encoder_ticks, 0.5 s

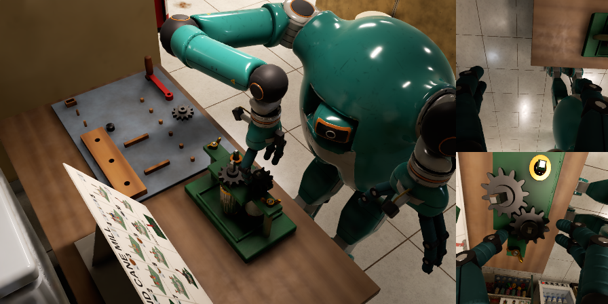R joints 114 37 -64 111 101 -98 -95, 366 19 195, -1 0 -100, -97 -26 1, 67, tips 0 -43 146, 12 41 147, -12 41 147. L joints -2 114 55 118 -55 104 -42, 324 332 306, 0 0 -100, 0 -100 0, 126, tips 0 75 145, 12 -74 147, -12 -74 147. Torso joints 426. Base. Camera 803 507 928, -40 -56 -73, -83 56 2
3343,2472,1317,3308,3202,934,965,67,0,-43,146,12,41,147,-12,41,147,2029,3344,2673,3394,1423,3228,1572,126,0,75,145,12,-74,147,-12,-74,147,426,0,0,2048

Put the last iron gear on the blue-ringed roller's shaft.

3379,2651,1360,3403,3318,916,1279,70,0,-45,145,12,44,147,-12,44,147,2030,3344,2673,3394,1423,3230,1572,126,0,75,145,12,-74,147,-12,-74,147,426,0,0,2048
